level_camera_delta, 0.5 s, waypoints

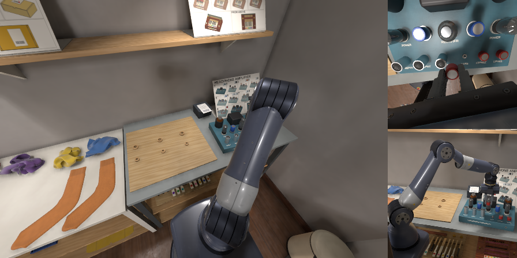R 345 555 574, 0 100 0, 87 0 50, 25. Base. Camera 1567, 0 72 70, 100 0 0

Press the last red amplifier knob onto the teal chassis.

R536564508500501500489 B500500500
